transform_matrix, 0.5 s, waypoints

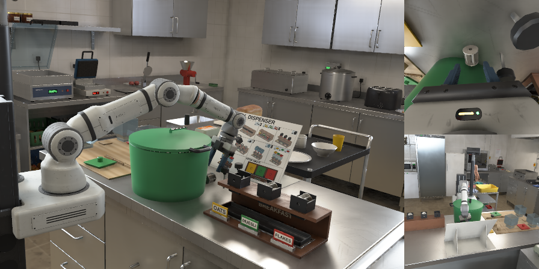R 697 -25 76, -37 12 -92, 15 -97 -19, 54. Base. Camera -387 -1312 641, 60 76 -25, 79 -61 5
matrix: 0.917 0.146 -0.371 0.697 0.204 -0.972 0.120 -0.025 -0.343 -0.186 -0.921 0.076; gripper: 0.054
base: 0.000 0.000 0.000

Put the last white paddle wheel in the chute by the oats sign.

matrix: 0.917 0.146 -0.371 0.682 0.205 -0.971 0.123 -0.019 -0.342 -0.189 -0.920 0.039
